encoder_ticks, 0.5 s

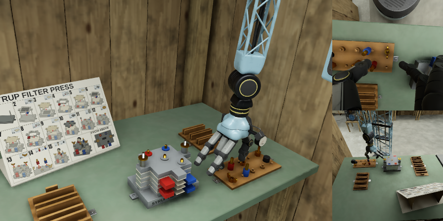R joints -14 70 4 109 -70 4 -28, 566 160 939, -1 0 -100, -40 92 0, 75, tips 0 -56 176, 30 123 159, 0 41 178, -30 124 157. Torso joints 905. Base. Camera -208 553 1481, 90 -18 -40, -17 -98 6
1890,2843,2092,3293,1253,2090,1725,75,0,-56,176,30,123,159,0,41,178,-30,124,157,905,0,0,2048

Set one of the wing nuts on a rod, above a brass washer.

1883,2842,2086,3294,1254,2085,1729,36,0,-37,176,30,124,157,0,20,178,-30,125,157,905,0,0,2048
